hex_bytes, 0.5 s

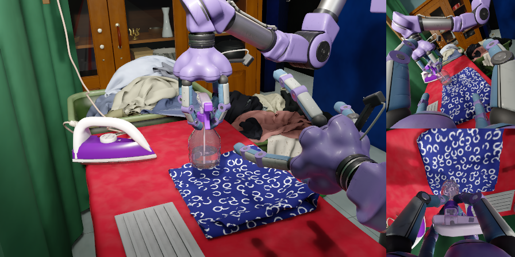R 12 313 830, -1 100 -1, -61 -1 -79, 20, tips 0 -20 177, 22 1 178, 1 19 178, -19 2 178. L 180 270 653, -25 0 97, 93 -26 24, 195, tips 0 110 179, 110 0 179, -1 -108 180, -110 0 179. Camera 491, -2 37 93, 100 4 0

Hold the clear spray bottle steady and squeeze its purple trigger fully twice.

3C94A9821809816C01F918008008008008008008008008007F57F48027D08A961180080080000080080080080080080080D7FD7F7800800800
